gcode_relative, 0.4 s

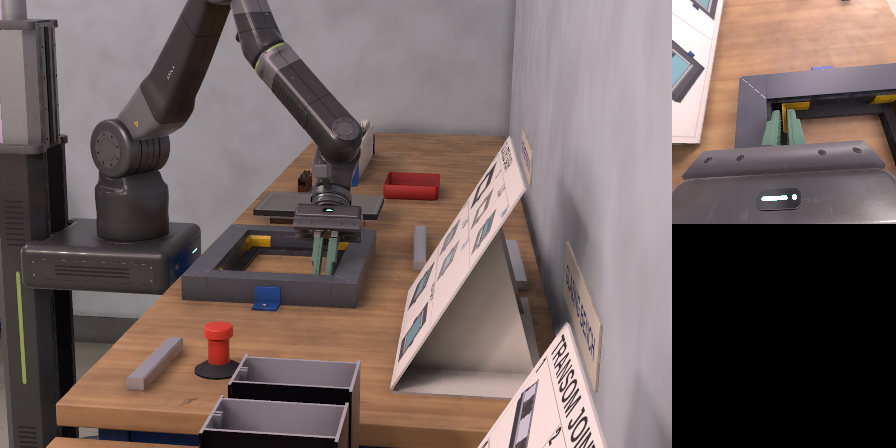R 503 -363 34, 1 -70 -72, -100 -1 0, 9. Base. Camera 731 -1943 495, -13 96 -23, 99 13 1

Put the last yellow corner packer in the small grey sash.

G91 G1 X-7.6 Y-0.6 Z21.9 A0.0 B0.0 C0.0 S9.6
